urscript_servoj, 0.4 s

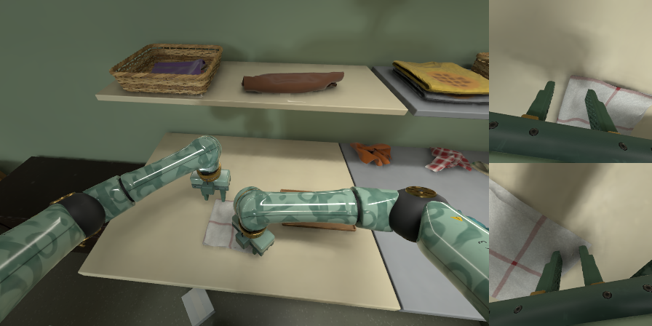R joints 69 11 -99 97 91 -97 162, 354 10 837, 0 0 -100, -66 -75 0, 27. L joints 55 25 -61 86 91 -115 -92, 491 144 863, 0 -1 -100, 0 -100 1, 47. Torso joints 368. Base. Head 6 46. Camera 136 8 1406, 69 7 -72, 10 -99 0
servoj([1.2077, 0.1904, -1.7255, 1.6990, 1.5964, -1.6853, 2.8237]) # right
rq_move(192) # right
servoj([0.9535, 0.4379, -1.0674, 1.4986, 1.5948, -2.0105, -1.6086]) # left
rq_move(146) # left
set_torso([0.368])
set_base([0.000, 0.000, 0.0000])
set_head([0.1006, 0.8001])

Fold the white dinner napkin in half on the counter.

servoj([1.2062, 0.1901, -1.7256, 1.6967, 1.5951, -1.6840, 2.8214]) # right
rq_move(199) # right
set_base([0.000, 0.000, 0.0001])
